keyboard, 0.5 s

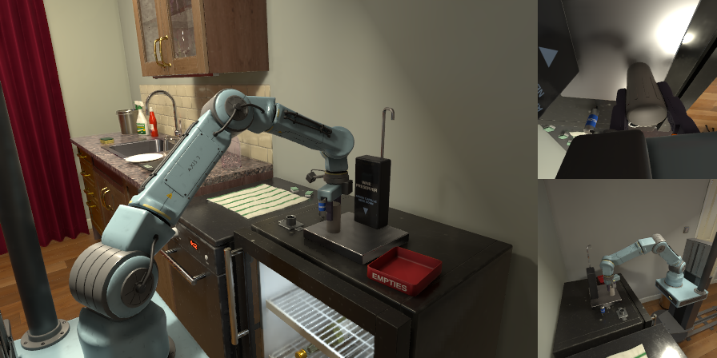R 176 389 979, 1 100 0, -56 1 -83, 38. Base. Camera 474, -1 28 96, 100 4 0

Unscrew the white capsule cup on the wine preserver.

> a20 f1 q62 x9
